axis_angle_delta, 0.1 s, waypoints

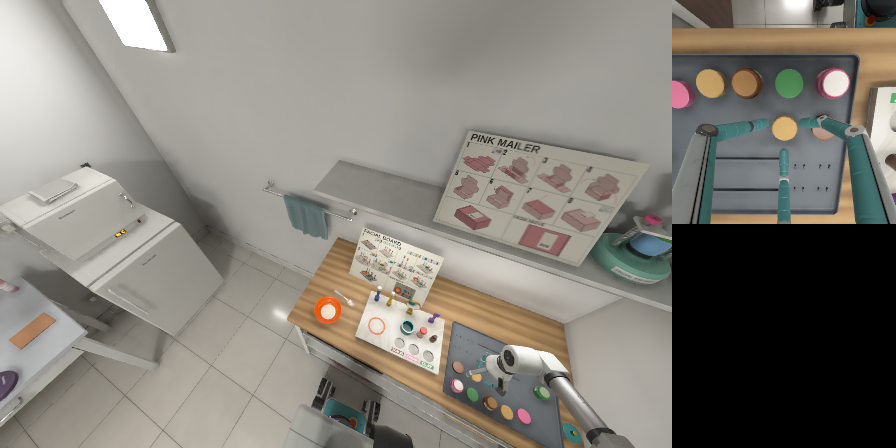R 415 -476 42, 0 0 -100, 58 82 0, 53, tips 0 -33 200, 29 17 200, -29 17 200. Base. Camera 53 16 1165, 62 25 -74, 36 -93 -1

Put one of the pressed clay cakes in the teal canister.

position: 0.0 0.2 -2.2; gripper: 5.4; thumb: 0.0 0.0 0.0; index: 0.0 0.0 0.0; middle: 0.0 0.0 0.0
base: 0.0 0.0 0.0
